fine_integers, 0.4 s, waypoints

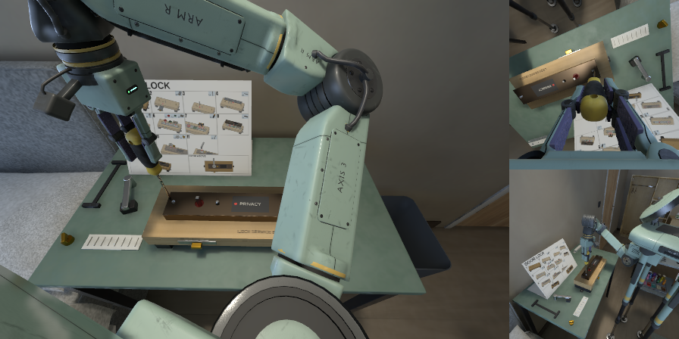R 405 316 287, 0 0 -100, -1 100 0, 31. Base. Head 22 48. Camera 229 29 534, 62 25 -74, 37 -93 0
40489,31613,28719,119,-31390,-73,3061,0,0,0,3834,8390

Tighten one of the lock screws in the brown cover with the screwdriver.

40364,31500,28783,14119,-28060,-60,0,-15,-8,1,3804,8379
